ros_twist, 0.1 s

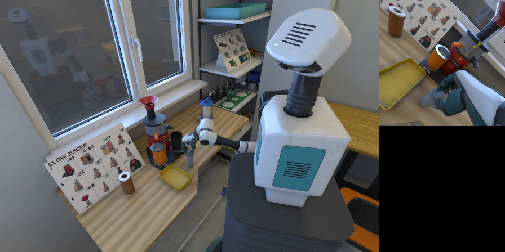R 392 -319 120, 0 0 -100, 96 -28 0, 16, tips 15 30 124, 24 61 126, 6 62 125, -10 40 59, -21 39 54. Base. Camera 150 491 884, 22 -79 -57, -97 -24 -5

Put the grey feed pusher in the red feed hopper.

twist: {linear: {x: -0.001, y: 0.001, z: 0.066}, angular: {x: 0.00, y: 0.00, z: 0.00}}
gripper: {position: 0.001}
thumb: {thumb_x: 0.000, thumb_y: 0.000, thumb_z: 0.000}
index: {index_x: 0.000, index_y: 0.000, index_z: 0.000}
middle: {middle_x: 0.000, middle_y: 0.000, middle_z: 0.000}
ring: {ring_x: 0.000, ring_y: 0.000, ring_z: 0.000}
little: {little_x: 0.000, little_y: 0.000, little_z: 0.000}
cmd_vel: {linear: {x: 0.000, y: 0.000}, angular: {z: 0.00}}
